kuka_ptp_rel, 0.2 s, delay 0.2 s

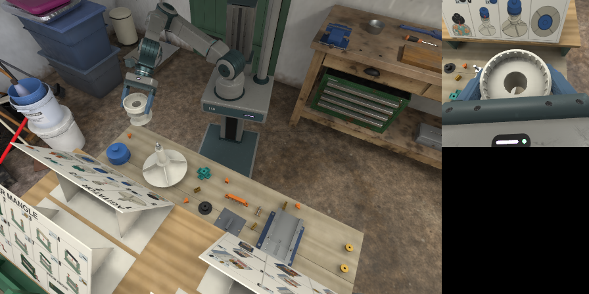R joints 110 70 111 124 93 -49 33, 484 -277 294, 77 -7 -63, -9 -100 0, 90. Torso joints 494. Camera 1051 188 956, -57 -13 -81, -24 97 2

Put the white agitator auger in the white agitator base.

PTP_REL {A1 -5.54, A2 -3.29, A3 -1.78, A4 -1.20, A5 -2.37, A6 0.21, A7 6.05}
GRIP(80.0)
